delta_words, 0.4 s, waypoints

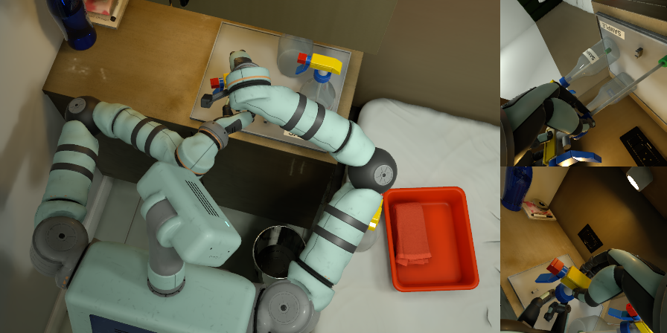R -21 1130 592, -4 100 6, -5 -6 100, 18, tips 10 27 103, 19 56 105, 4 58 102. L -18 1198 594, -2 23 97, -100 3 -3, 1, tips 12 -30 104, 13 -49 105, 5 -38 53. Base. Camera 2150, 0 94 34, 100 0 0

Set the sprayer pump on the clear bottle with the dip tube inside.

R right 1 up 6 away 2 tipnear 1 close 15t505529487i498486496m500485495 L right 1 down 2 away 2 tipaway 0 close 1t503484494i503516493m500500500 B500500500
